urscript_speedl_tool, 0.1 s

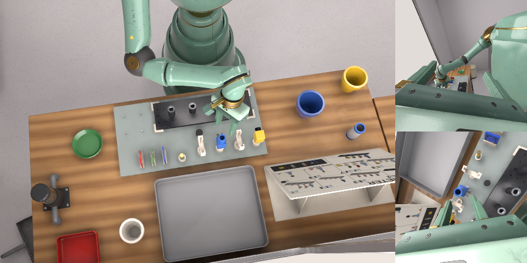R 95 1182 384, -7 94 -34, -74 18 65, 44. L 314 845 693, -95 7 -30, -25 42 87, 110. Base. Camera 1367, 1 96 30, 100 -1 0

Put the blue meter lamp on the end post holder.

speedl(in_tool([0.072, -0.013, 0.038, 0.05, 0.24, -1.57]), a=5) # right
rq_move(153) # right
speedl(in_tool([0.000, 0.000, 0.000, 0.00, 0.00, 0.00]), a=5) # left
rq_move(0) # left
set_base([0.000, 0.000, 0.00])
